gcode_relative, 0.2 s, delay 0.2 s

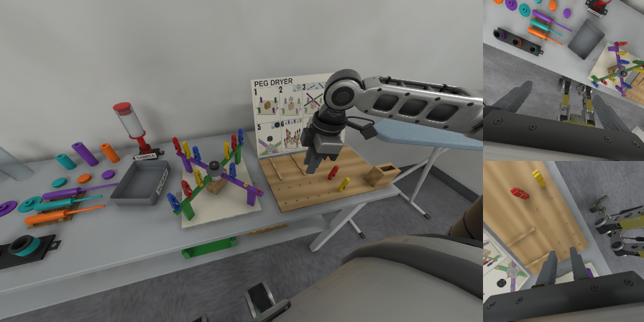R 322 -336 144, 0 1 -100, -88 48 0, 24. L 437 230 425, 0 0 -100, 0 -100 0, 110. Base. Head -24 45. Camera 114 -33 474, 65 -29 -71, -41 -91 0

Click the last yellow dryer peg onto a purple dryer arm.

T1 G91 G1 X-17.0 Y-42.3 Z-13.8 A0.2 B-0.1 C5.6 S24.3
